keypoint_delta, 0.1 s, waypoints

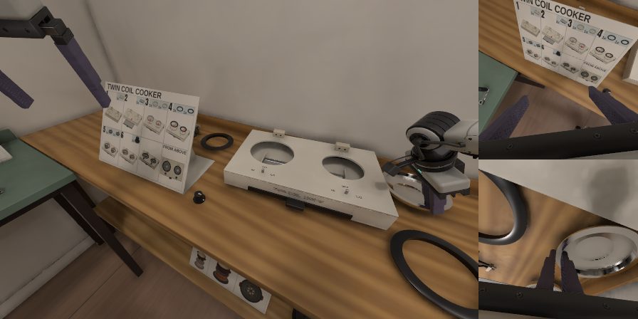R 529 390 301, 52 85 -8, 16 -1 99, 12. L -337 112 338, -9 93 36, 99 4 13, 128. Base. Head 13 37. Camera 427, 0 61 80, 100 0 0

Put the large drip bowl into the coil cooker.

R499477501504498508500498485 L501501499 B500500500
